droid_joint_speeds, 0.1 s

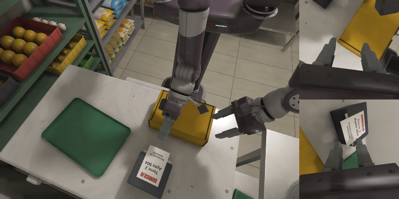R joints -27 53 16 94 46 -38 74, 592 -31 124, 77 -11 -63, 62 -10 78, 32. L joints 8 39 25 86 59 41 51, 523 133 154, 18 -54 -82, -95 -32 1, 56. Torso joints 819. Base. Camera 771 -11 682, -46 -17 -87, -30 95 -3

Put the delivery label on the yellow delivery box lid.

[0.00, 0.03, -0.02, -0.04, 0.03, 0.02, -0.04, 0.66, 0.00, 0.01, 0.00, 0.00, 0.00, 0.00, 0.00, 0.41, 0.000, 0.000, 0.000, 0.00]
